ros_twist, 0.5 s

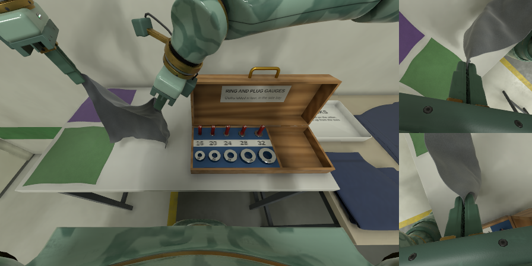R 408 103 246, 9 52 -85, 98 -18 -1, 2. L 437 289 302, 2 -10 -99, -87 -49 3, 2. Base. Head 0 54. Camera 148 0 480, 58 0 -81, 0 -100 0

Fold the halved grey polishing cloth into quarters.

right_twist: {linear: {x: -0.012, y: -0.012, z: 0.039}, angular: {x: -0.22, y: 0.04, z: 0.05}}
right_gripper: {position: 0.000}
left_twist: {linear: {x: -0.004, y: 0.022, z: -0.017}, angular: {x: -0.04, y: -0.04, z: -0.71}}
left_gripper: {position: 0.000}
cmd_vel: {linear: {x: 0.000, y: 0.000}, angular: {z: 0.000}}
head: {pan: 0.00, tilt: 0.00}
